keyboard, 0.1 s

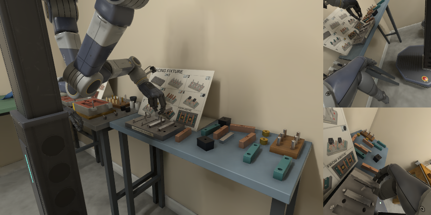R -25 274 836, 11 99 5, 71 -4 -70, 12, tips 15 33 124, 24 60 125, 6 61 125, -10 43 56, -22 42 51. L -480 367 887, 0 100 0, -100 0 -1, 96, tips 15 12 123, 21 -106 124, 4 -106 125, -13 -107 122, -28 -104 102. Base. Camera 1203, -1 30 96, 100 4 0

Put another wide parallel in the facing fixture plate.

R> a17 f4 w11 q1 x12
